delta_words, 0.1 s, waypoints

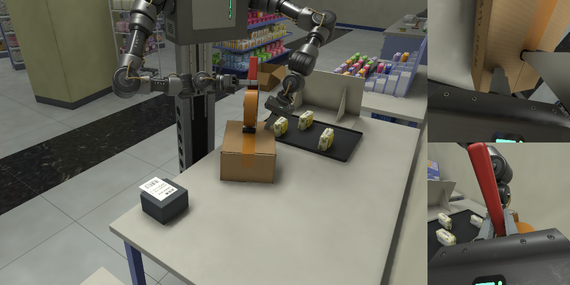R 164 385 1154, 99 -1 -13, -12 -47 -88, 22. L 228 565 1131, -43 90 -2, -90 -42 12, 0. Base. Camera 1494, 0 49 87, 100 0 0

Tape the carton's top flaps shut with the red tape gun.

R right 13 down 19 away 95 tipnear 10 tipleft 2 close 22 L left 1 down 3 near 1 tipaway 0 open 1 B500500500
